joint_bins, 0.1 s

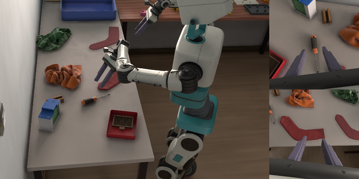R joints 57 92 -46 125 -93 67 19, 452 -357 274, 52 17 -84, 30 -95 0, 50. L joints 78 -3 -92 70 -131 103 121, 553 40 126, 37 44 -82, 76 -65 0, 54. Torso joints 391. Base. Camera -14 1517 1403, 18 -75 -64, -95 -29 7

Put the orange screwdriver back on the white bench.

128 128 128 128 129 129 128 99 133 127 124 128 135 127 130 108 127 128 128 128
